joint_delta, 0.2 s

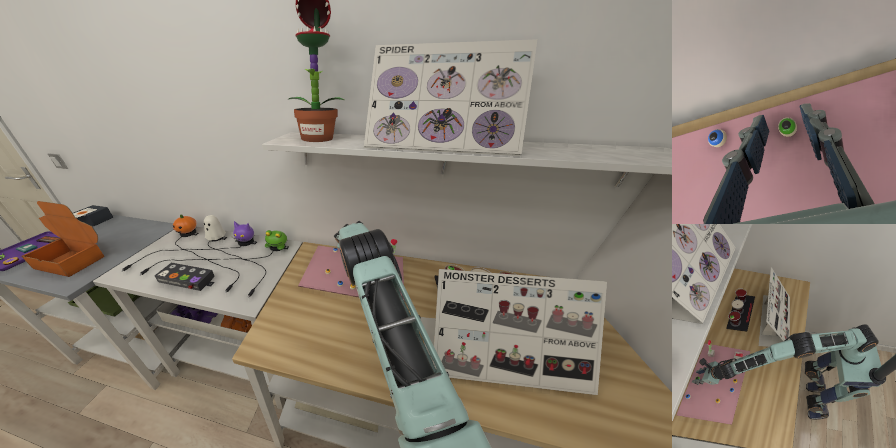R joints -21 68 -13 57 -27 19 -127, 854 126 50, 68 -13 -72, -19 -98 0, 44. Torso joints 358. Base. Head 5 31. Camera 10 143 697, 85 7 -52, 9 -100 0

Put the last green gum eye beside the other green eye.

R503508502493499498499500 B500500500 E500499
